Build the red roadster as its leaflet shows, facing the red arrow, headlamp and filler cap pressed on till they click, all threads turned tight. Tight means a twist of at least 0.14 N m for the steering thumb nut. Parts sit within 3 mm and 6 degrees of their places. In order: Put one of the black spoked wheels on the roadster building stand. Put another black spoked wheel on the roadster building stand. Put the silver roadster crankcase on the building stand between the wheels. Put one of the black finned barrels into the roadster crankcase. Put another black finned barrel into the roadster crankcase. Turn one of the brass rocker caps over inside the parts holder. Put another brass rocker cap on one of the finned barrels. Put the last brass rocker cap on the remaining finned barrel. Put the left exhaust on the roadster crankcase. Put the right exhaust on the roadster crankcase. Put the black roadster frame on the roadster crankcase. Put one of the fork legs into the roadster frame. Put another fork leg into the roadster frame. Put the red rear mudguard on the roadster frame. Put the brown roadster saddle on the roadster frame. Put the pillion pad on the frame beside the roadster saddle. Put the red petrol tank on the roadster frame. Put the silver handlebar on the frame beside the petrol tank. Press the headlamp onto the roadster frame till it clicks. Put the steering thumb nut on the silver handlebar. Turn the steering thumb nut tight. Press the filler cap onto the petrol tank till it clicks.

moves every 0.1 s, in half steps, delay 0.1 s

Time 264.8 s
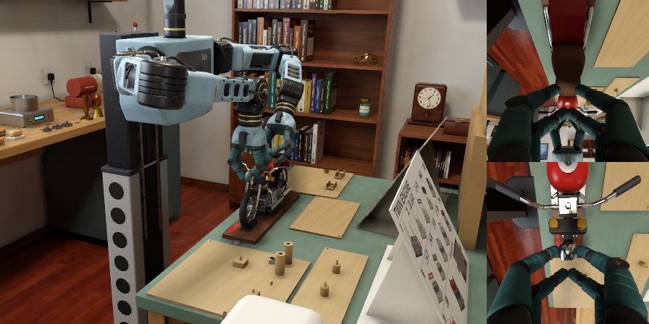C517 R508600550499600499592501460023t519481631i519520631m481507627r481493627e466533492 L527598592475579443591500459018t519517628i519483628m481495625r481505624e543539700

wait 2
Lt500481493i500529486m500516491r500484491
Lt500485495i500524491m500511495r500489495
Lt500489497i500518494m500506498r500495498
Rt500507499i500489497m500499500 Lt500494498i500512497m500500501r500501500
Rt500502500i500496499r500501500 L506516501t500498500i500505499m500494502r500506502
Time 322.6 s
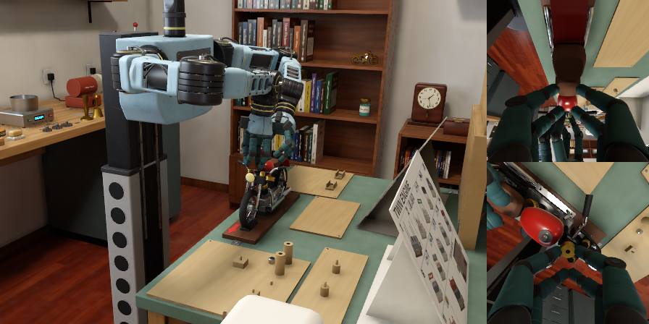C517 R512596566487599497526500403016t518485631i519516631m481507628r481495628e484533505 L527598592476579443591499460022t518519630i519480630m481487628r481513628e542542701

R514502485501384502500t500495500i500505500m500505500r500495500e486494487
R517504486500372500500t500492500i500508500m500511502r500488502e488490489 Le511508480
R519504489500368500500t500493500i500505500m500512503r500487503e485486489
R520504494500368500500t500497500i500502500m500510503r500488503e485490486
R524502496498368501500m500506502e484490487
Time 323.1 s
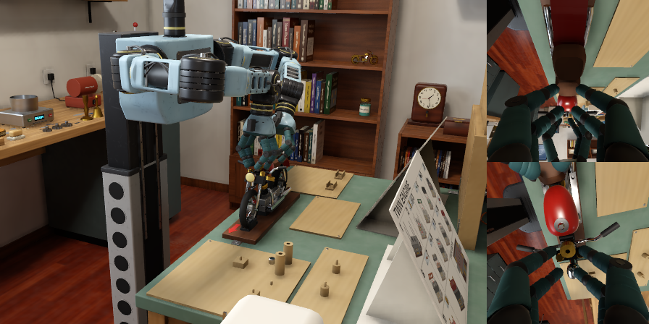C517 R514596563493599489586500450032t518476631i519524631m481518630r481483630e484532505 L527598592476579443592499460022t518519630i519480630m481487628r481513628e542542701

R523502499498366501500m500504501e483490485
R523504501498366501500r500497500
R522502504500374500500
R518502505500408500500
R512504504500446500500
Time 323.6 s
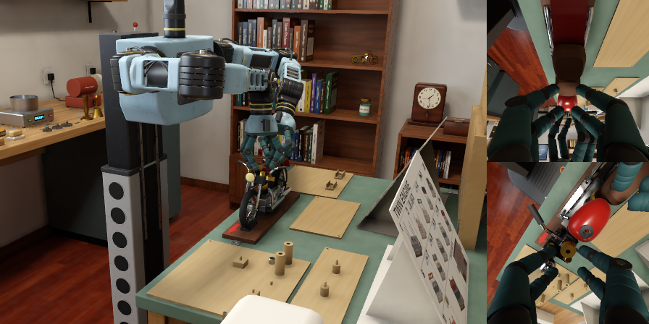C517 R517596563503599487596500528031t518476631i519523631m481523631r481477631e484530505 L527598592476579443592499460022t518519630i519480630m481487628r481513628e542542701

hold
hold
hold
hold
Rt500506500i500494500m500495500r500505500
R504502502500502500500t500511500i500490500r500510500
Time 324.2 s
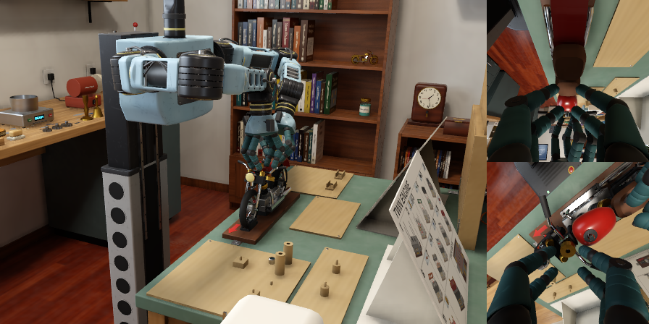C517 R518596563507599488587500550031t518476631i519523631m481523631r481477631e484530505 L527598592476579443591499460022t518519630i519480630m481487628r481513628e542542701

R504502502500506500500t500505500i500495500m500495500
R503502501500514500500t500505500i500495500m500495500r500504500
R499504498500548500500t501500500i500500499m500495500r500503500
R493504497500586500500t500504499i500495498m500496499r500503499e488500489
R489504498501616502500t500509497i500486495m500489496r500512496
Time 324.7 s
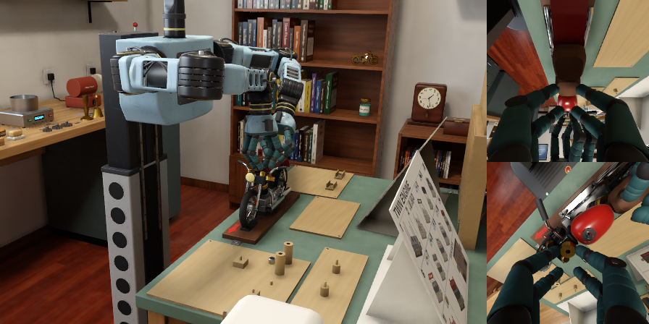C517 R518596563505599487593500538019t518483632i519518631m481515631r481485631e484531505 L527598592476579443592499460022t518519630i519480630m481487628r481513628e542542701

R486504500501628502500t500514494i500478491m500483491r500519491
R487504502500634500500t500515493i500477490m500482491r500519491
R487504506498634501500t500516493i500476489e483506483
R488502511498636501500e483506483
R490502514500636500500e480504482 Le511506480
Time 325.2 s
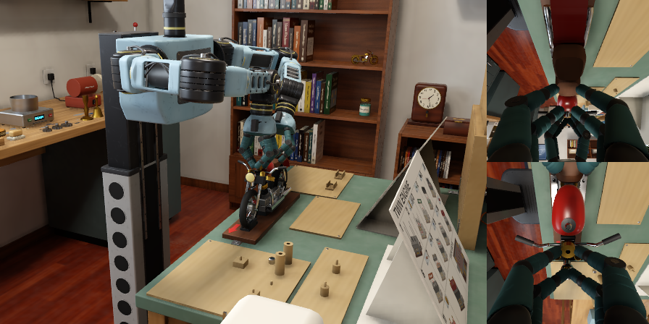C517 R514596563494599488589500454015t518485631i519516631m481507627r481496627e485532505 L527598592476579443592499460022t518519630i519480630m481487628r481513628e542542701

R493502515500636500500e478508479
R496502515500628500500e474506477 Le512504479
R499502513501594502500 Le511508480
R503502508501556502500
R502502503
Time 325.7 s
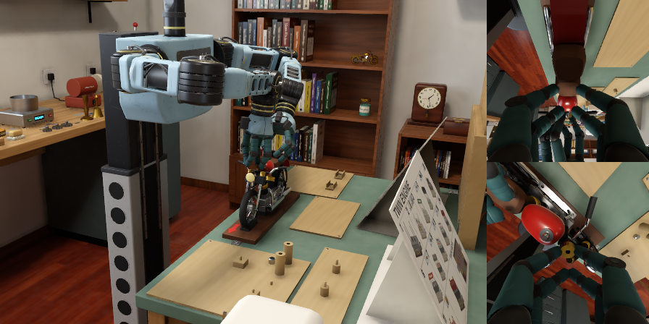C517 R512596566487599496530500405014t518485631i519516631m481507627r481496627e484533505 L527598592476579443591499460022t518519630i519480630m481487628r481513628e542542701

hold
hold
hold
R504502499500492500500t500512496i500482493m500491496r500509496
R506502498500482500500t500504499i500494498m500497499r500503499
R508502494500448500500t500499500i500501500m500501500r500499500
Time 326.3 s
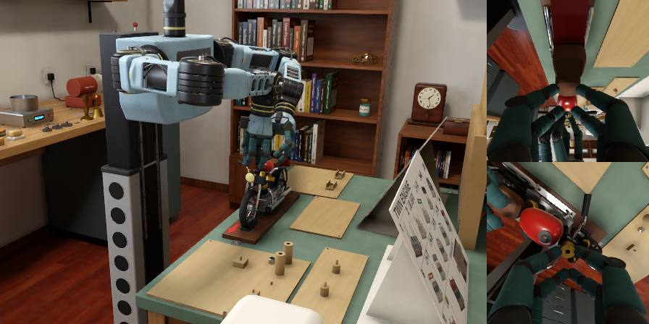C517 R512596566487599498521501402015t518485631i519516631m481507627r481495627e484533504 L527598592476579443592499460022t518519630i519480630m481487628r481513628e542542701

R510502490500414500500t500497500i500503500m500503500r500497500
R514504488500386500500t500495500i500505500m500505500r500495500
R515504487500372500500t500493500i500508500m500510502r500488502e486492487
R519504489498368501500t500494500i500506500m500511503r500487503e486488487 Le511506480
R520502491498366501500t500497500i500503500m500510503r500488503e484486484
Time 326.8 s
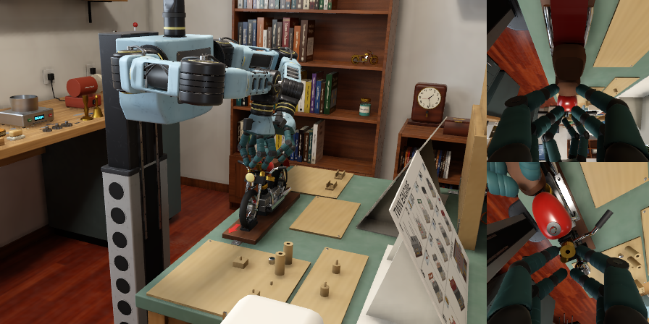C517 R513596564490599491569500427026t518479631i519521631m481512628r481490628e484533505 L527598592476579443592499460022t518519630i519480630m481487628r481513628e542542701

R523504494498366501500m500507502r500492502e483490485 Le510510483
R525502497500368500500t500501500e480490485
R523504501500368500500e478492481 Le510512483
R522502504500374500500
R518500505500406500500m500501500r500499500
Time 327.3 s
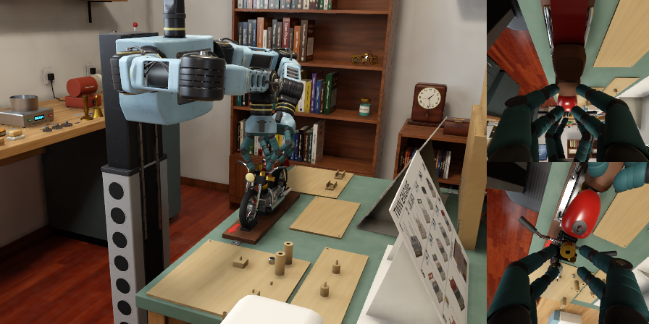C517 R516596563501599487600500509031t518477631i519524631m481522631r481478631e484531505 L527598592476579443592499460022t518519630i519480630m481487628r481513628e542543701

R512504504
hold
hold
hold
Ri500499500
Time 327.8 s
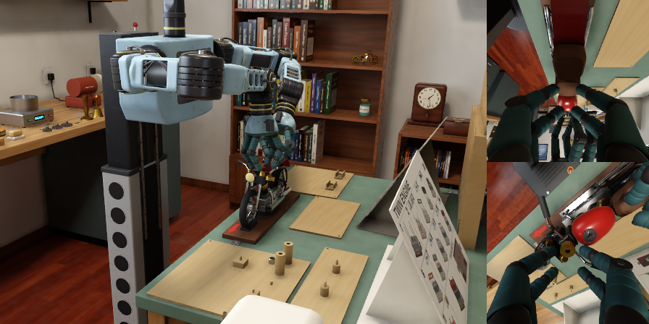C517 R518596563507599488588500548031t518477631i519524631m481523631r481477631e484531505 L527598592476579443592499460022t518519630i519480630m481487628r481513628e542542701

Rt500505500i500494500m500495500r500505500
Ri500489500
Rt500505500i500495500m500495500r500505500
R503502501498504501500t500505500i500495500m500495500r500505500
R503502501498514501500t500505500i500501500m500495500r500505500
R499502498500548500500t500501499i500498499m500499499r500501499
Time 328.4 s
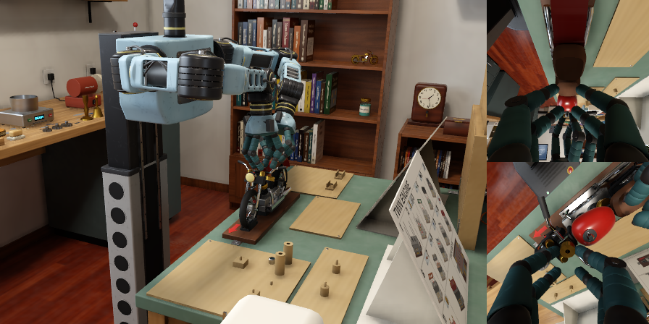C517 R518596563506599488588500548019t518482631i519517631m481518631r481482631e484531505 L527598592476579443592499460022t518519630i519480630m481487628r481513628e542542701

R493504497500584500500t500506498i500488496m500492497r500508497
R489504498500614500500t500511495i500479492m500484493r500515493e485504486
R487504502500628500500t500515494i500476489m500480491r500520491e488502489
R486504505500632500500i500478490m500485493r500515493
R487504506500632500500t501515494i500477490
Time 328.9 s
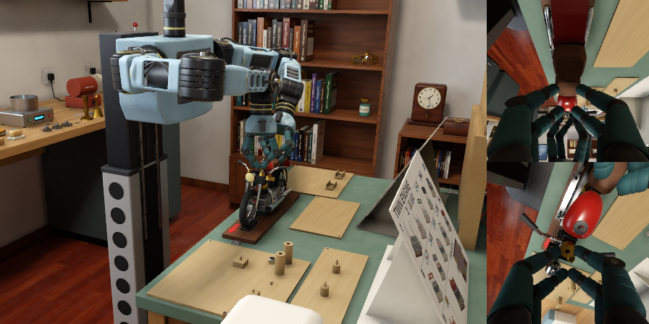C517 R516596563500599486600500497015t518484631i519515631m481506627r481494627e485531505 L527598592476579443592499460022t518519630i519480630m481487628r481513628e542542701

R488504511501632502500r500511495
R490504514501634502500
R494502516501634502500e479508480
R497504517498628501500e476502480 Le512498482
R499504513498594501500
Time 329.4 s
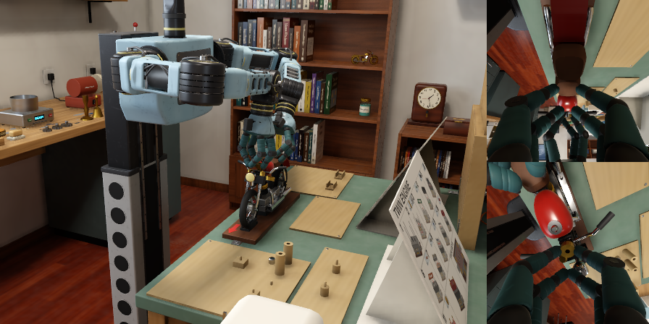C517 R512596565489599493559500419015t519484631i519515631m481506627r481494627e484533505 L527598592476579443592499460022t518519630i519480630m481487628r481513628e542543701

hold
hold
hold
hold
hold
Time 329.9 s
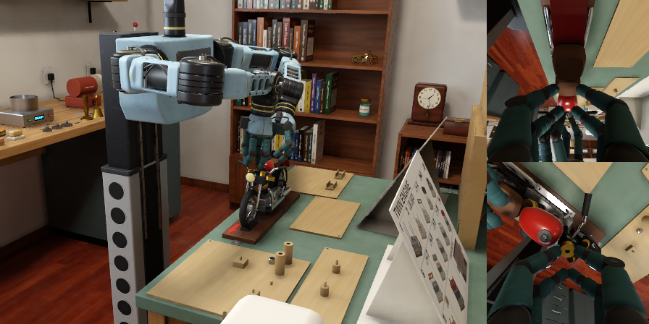C517 R512596566487599497522500402015t519484631i519515631m481506627r481494627e484533505 L527598592476579443592499460022t518519630i519480630m481487628r481513628e542542701

R506502501500496500500t500512496i500482493m500491496r500508496
R507502500500488500500t500504499i500494498m500497499r500503499
R508502494500454500500t500499500i500501500m500501500r500499500
R510504490500418500500t500497500i500503500m500503500r500497500
R514504488500388500500t500495500i500505500m500505500r500495500
R515504487501374502500t500493500i500507500m500511502r500489502e486494487
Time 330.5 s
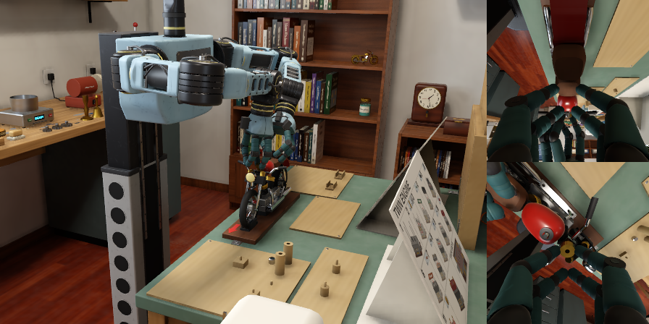C517 R512596566487599495534500406018t519483631i519517631m481507628r481493628e484533505 L527598592476579443592499460022t518519630i519480630m481487628r481513628e542542701

R519504489501368502500t500494500m500512503r500488503e486488487 Le511508480
R520502491498368501500t500498500m500511503r500489503
R521504495498366501500i500501500r500493502
R523502499500366500500m500504501r500495501
R523502501500366500500
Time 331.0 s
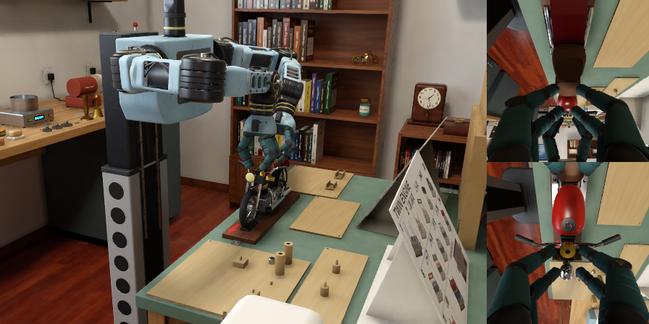C517 R515596563496599487596500472031t519476631i519524631m481521631r481480631e485532505 L527598592476579443592499460022t518519630i519480630m481487628r481513628e542542701

R522502504500374500500m500502500e476488480
R517502503500408500500e476490480
R512504504498446501500
hold
hold
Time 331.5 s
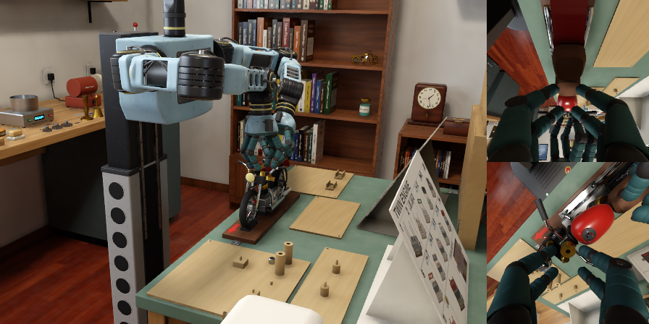C517 R518596563506599488590500545031t519477631i519524631m481523631r481477631e484530505 L527598592476579443592499460022t518519630i519480630m481487628r481513628e542542701

hold
hold
R506502501500502500500t500506500i500494500m500494500r500506500
Rt500510500m500490500r500510500
R503502501500506500500t500505500i500494500m500493500r500505500
R503504501500516500500t500505500i500494500m500495500r500505500
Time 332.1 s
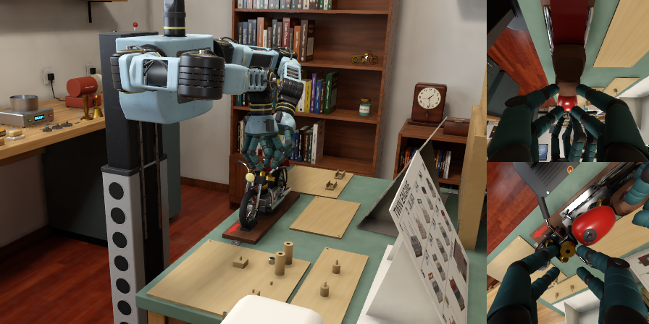C517 R518596563506599488588500547022t519481631i519520631m481519631r481481631e484530505 L527598592476579443592499460022t518519630i519480630m481487628r481513628e542542701

R497504499500556500500t500503499i500495499m500497499r500503499
R492504498500602500500t500509497i500487495m500489496r500512496
R486504500500638500500t500514493i500480490m500482491r500519491e488506489
R482504502501656502500t500515493i500478489m500482491r500519491
R483502507500662500500t500516493i500477489m500486493
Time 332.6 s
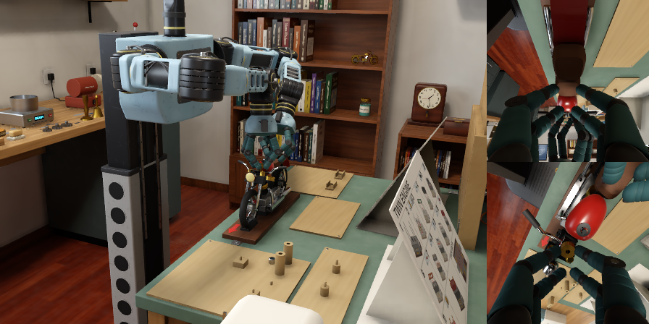C517 R516596563501599486600500506015t519485631i519516631m481507628r481493628e485532505 L527598592476579443592499460022t518519630i519480630m481487628r481513628e542542701

R486502512500664500500t500515494m500488494
R489502515500664500500e479510480
R492502517500658500500e475506478 Le512496479
R496502515501616502500
R500502510501568502500
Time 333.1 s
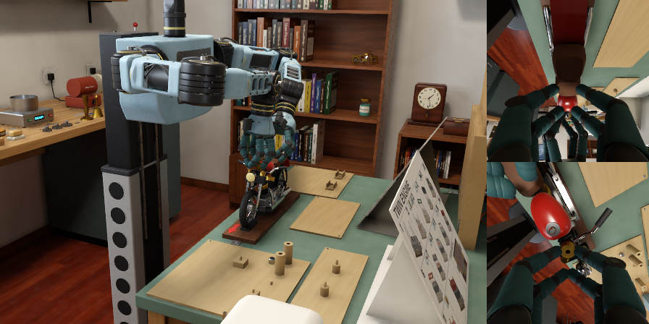C517 R512596565489599493551500414015t519485630i519516631m481506627r481495627e484533505 L527598592476579443592499460022t518519630i519480630m481487628r481513628e542542701

hold
hold
hold
hold
hold
hold
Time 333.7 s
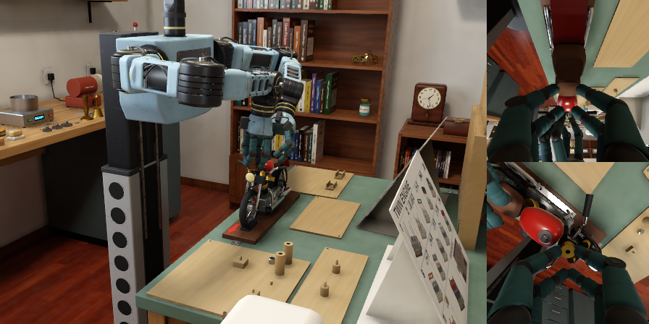C517 R512596566487599497523501403015t519485630i519516631m481506627r481495627e484534504 L527598592476579443592499460022t518519630i519480630m481487628r481513628e542541701

R504502499
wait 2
R504500499500498500500t500508497i500488495m500494497r500506497
R504500499500490500500t500501500i500501500m500501500r500501500
R507500495500456500500t500498500i500502500m500502500r500498500
R509502489500420500500t500496500i500504500m500504500r500496500
R513502486500390500500t500493500i500507500m500509501r500489501
R515504487500376500500t500493500m500512503r500487503e486492487
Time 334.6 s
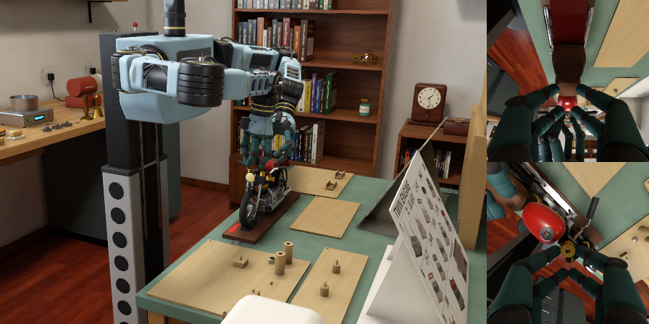C517 R512596565488599495540501408020t519482631i519518631m481508627r481493628e484534504 L527598592476579443591499460022t518519630i519480630m481487628r481513628e543541701

R519504489498370501500t500496500i500504500m500511503r500488503e488486489 Le509512482
R522504492498368501500t500499500i500501500m500508502r500492502
R521504495498368501500m500505501r500495501
R523502499500368500500m500503501
R523502501500368500500
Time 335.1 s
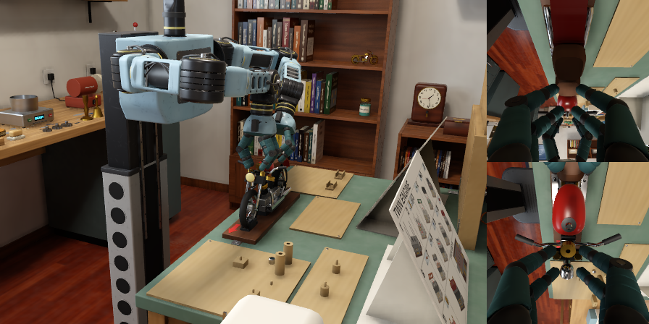C517 R515596563496599487596500471031t519476631i519524631m481521630r481479630e485532505 L527598592476579443592499460022t518519630i519480630m481487628r481513628e542542701

R524502503500374500500e476488480
R518502505500408500500m500501500
hold
R507504503500478500500
hold
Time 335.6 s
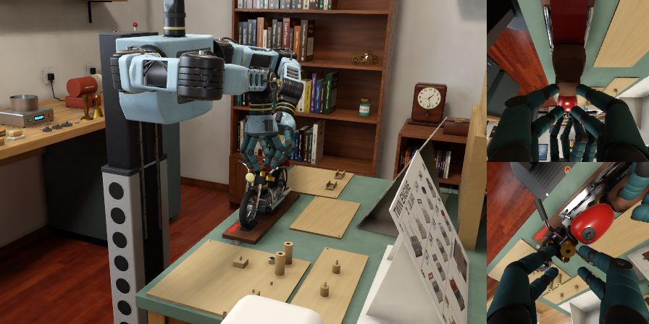C517 R518596563506599488590500543031t519476631i519523631m481523631r481477631e484531505 L527598592476579443592499460022t518519630i519480630m481487628r481513628e542542701

hold
hold
Rt500506500i500494500m500494500r500505500
R506502501500502500500t500502500i500498500m500498500r500501500
R504502499500506500500t500506499i500491498m500491498r500509498
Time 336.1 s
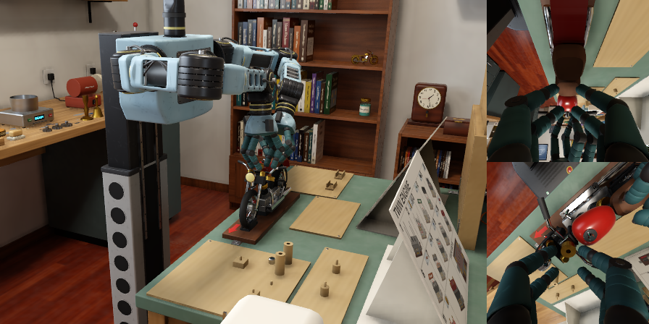C517 R518596563506599488589500546029t519477631i519523631m481523631r481478631e484531505 L527598592476579443592499460022t518519630i519480630m481487628r481513628e542542701

R503502501500516500500t500505500i500495500m500495500r500504500
R497504499498556501500t500504500
R490504500499602503500t500501501i500502501m500497501r500502501
R486504500501636502500t500498500m500497501r500503501e488508489
R482504502500654500500t500505498i500492497m500494498r500506498e484510484
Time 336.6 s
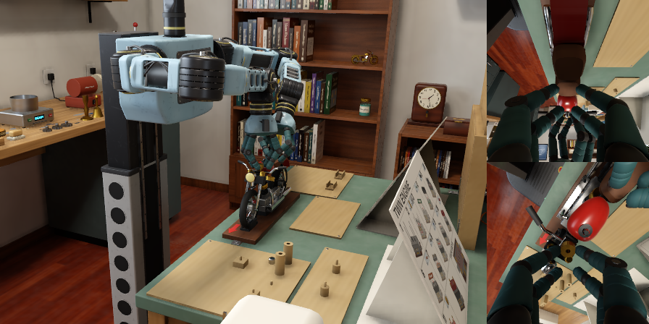C517 R517596563502599487599500515020t519483631i519518631m481515631r481484631e484531505 L527598592476579443592499460022t518519630i519480630m481487628r481513628e542542701

R483504507500660500500t500512496i500482493m500485494r500514494e481506484
R485504510500662500500t500517493i500475489m500480489r500520490
R489504515500662500500t500515494i500477490m500484491r500516492
R492502517498654501500t500515494i500477490m500488494
R497502514499612503500
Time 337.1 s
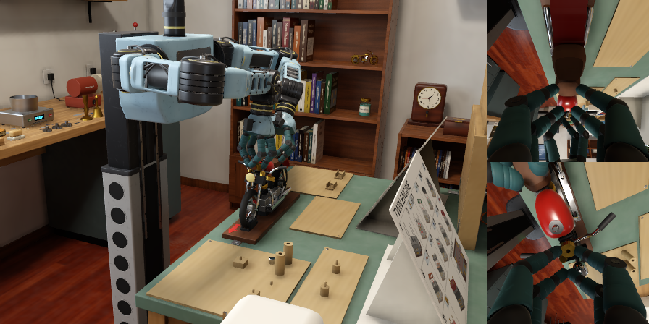C517 R512596565490599492560500420015t519485630i519516630m481505627r481494627e484533505 L527598592476579443592499460022t518519630i519480630m481487628r481513628e542542701

R501502509501566502500
hold
R504504502500508500500
hold
hold
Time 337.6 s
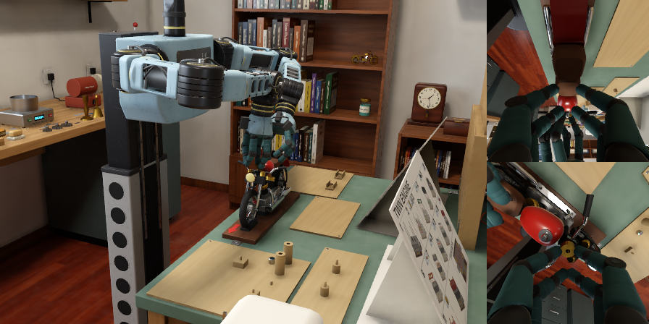C517 R512596566487599497525500403015t519485630i519516630m481505627r481494627e484535504 L527598592476579443592499460022t518519630i519480630m481487628r481513628e542542701

R506502501500498500500t500511496i500483494m500491496r500509496
R506502498500490500500t500504499i500494498m500497499r500503499
R508504494500450500500t500499500i500501500m500501500r500499500e486492490
R512506489500406500500t500497500i500503500m500503500r500497500e489490491
R515506487500372500500t500495500i500505500m500505500r500495500e491488494
R520506486500356500500t500493500i500507500m500512502r500489502e486492487
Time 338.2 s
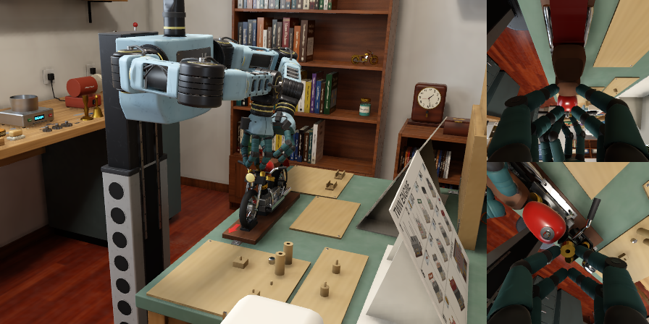C517 R512596565488599494544500410019t519482631i519518631m481507628r481492628e484534505 L527598592476579443592499460022t518519630i519480630m481487628r481513628e542542701

R522504490498350501500m500513503r500488503e485490486
R522504492498346501500t500498500i500503500m500511502r500490502e484488487
R523504499498346501500m500507502r500493502e481490484 Le511506480
R524502500498354501500i500499500m500504501e478490481
R521502502500394500500 Le511502478
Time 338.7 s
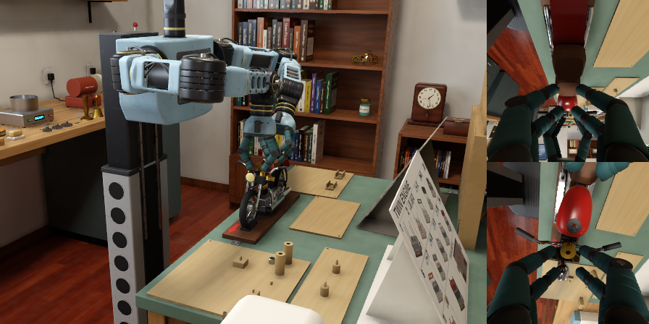C517 R515597563497599487598500479032t519476631i519524631m481520630r481480630e485532505 L527598592476579443592499460022t518519630i519480630m481487628r481513628e542543701

R513504501500438500500m500502500
R508502502r500499500
hold
hold
hold
